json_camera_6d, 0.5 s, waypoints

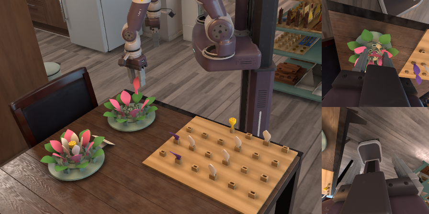R -22 -329 1734, 7 84 54, 1 -54 84, 94. L -99 -109 1506, 10 83 54, 78 27 -56, 44. Base. Camera 872, -7 -84 -54
{"right": {"position": [-0.022, -0.329, 1.734], "rotation": [-0.997, 0.057, 0.047, 0.009, -0.544, 0.839], "gripper": 0.094}, "left": {"position": [-0.099, -0.109, 1.506], "rotation": [0.615, -0.478, 0.627, 0.783, 0.273, -0.559], "gripper": 0.044}, "base": [0.000, 0.000, 0.000]}

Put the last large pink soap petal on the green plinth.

{"right": {"position": [-0.022, -0.329, 1.734], "rotation": [-0.997, 0.056, 0.047, 0.009, -0.544, 0.839], "gripper": 0.094}, "left": {"position": [-0.095, -0.066, 1.533], "rotation": [0.609, -0.476, 0.635, 0.788, 0.274, -0.551], "gripper": 0.034}, "base": [0.000, 0.000, 0.000]}
